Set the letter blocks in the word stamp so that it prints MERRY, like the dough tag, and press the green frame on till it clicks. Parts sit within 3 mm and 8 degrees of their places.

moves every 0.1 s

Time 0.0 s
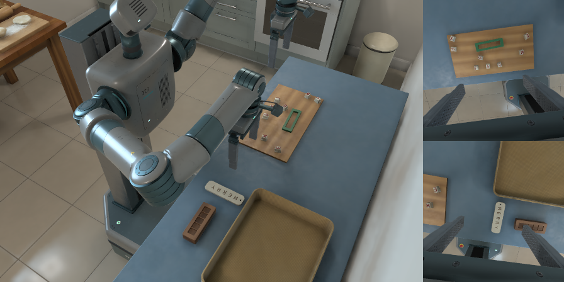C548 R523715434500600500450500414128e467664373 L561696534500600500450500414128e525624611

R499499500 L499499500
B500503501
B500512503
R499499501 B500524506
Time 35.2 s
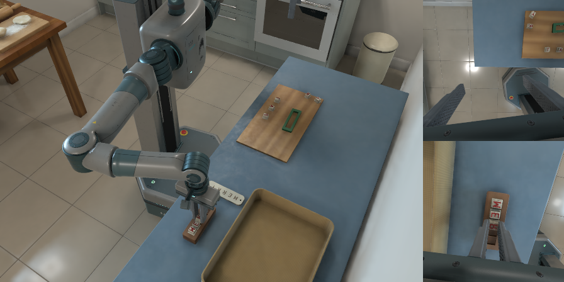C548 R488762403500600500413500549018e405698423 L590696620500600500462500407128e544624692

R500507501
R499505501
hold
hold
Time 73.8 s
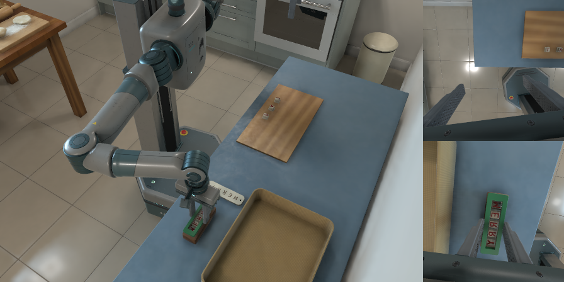C548 R487759403500600500413500550040e405699423 L590696620500600500462500407128e544625692

hold
hold
R500499501
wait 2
R500500501
R499502501
R499504501
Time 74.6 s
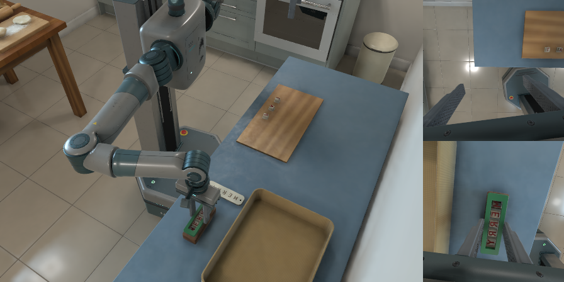C548 R488760403500600500413500550040e406699423 L590696620500600500462500407128e544625692

R499505501
R499504501
R500504501
R500504501
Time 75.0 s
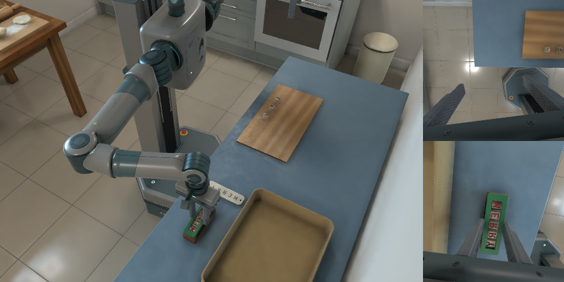C548 R487761403500600500413500550040e405699423 L590696620500600500462500407128e544625692

R500504501
R500503501
hold
hold
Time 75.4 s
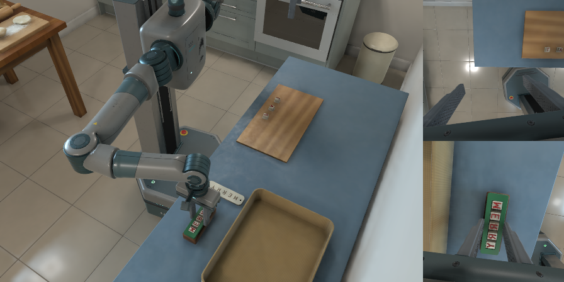C548 R488763403500600500413500550040e405699423 L590696620500600500462500407128e544625692

hold
hold
R499503501
R499506501
R499508501
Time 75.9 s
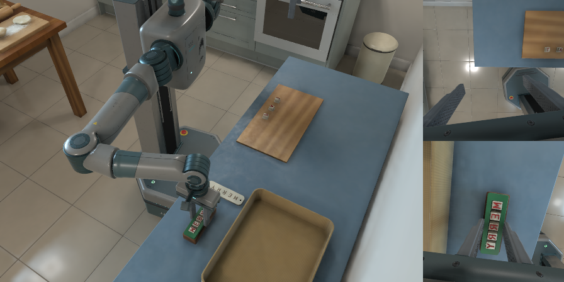C548 R488763403500600500413500550040e405699423 L590696621500600500462500407128e544624692

R499510501
R499511501
R499512501
hold
hold
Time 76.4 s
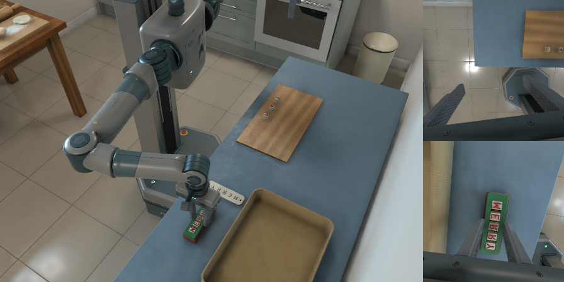C548 R488764403500600500413500550040e405699423 L590696621500600500462500407128e544624692

R499507501
R499502501
R499498501
R499495501
hold
